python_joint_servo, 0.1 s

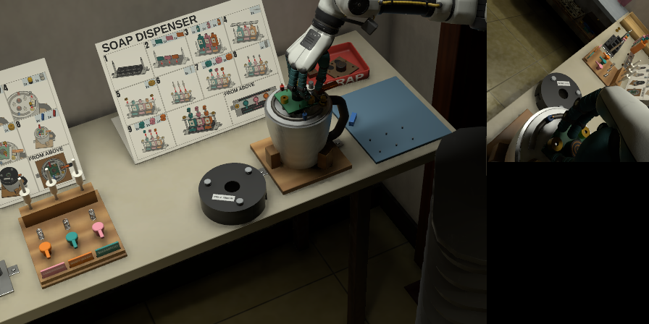R joints 2 59 116 78 -72 -28, 412 -350 1023, 0 -3 -100, 65 76 -2, 24, tips 15 27 125, 23 67 125, 7 66 125, -10 41 66, -21 39 60. Torso joints 452. Base. Camera 202 1001 2150, 19 -69 -70, -98 -20 -7
arm.servo_j([0.034, 1.033, 2.019, 1.360, -1.263, -0.488])
arm.gripper.move(0.024)
arm.move_thumb(0.015, 0.027, 0.125)
arm.move_index(0.023, 0.067, 0.125)
arm.move_middle(0.007, 0.066, 0.125)
arm.move_ring(-0.010, 0.041, 0.066)
arm.move_little(-0.021, 0.039, 0.060)
torso.move(0.452)
base.move(0.000, 0.000, 0.000)

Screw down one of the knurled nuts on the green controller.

arm.servo_j([0.099, 1.010, 1.988, 1.423, -1.364, -0.653])
arm.move_thumb(0.015, 0.027, 0.124)
arm.move_index(0.024, 0.067, 0.125)
arm.move_middle(0.006, 0.067, 0.125)
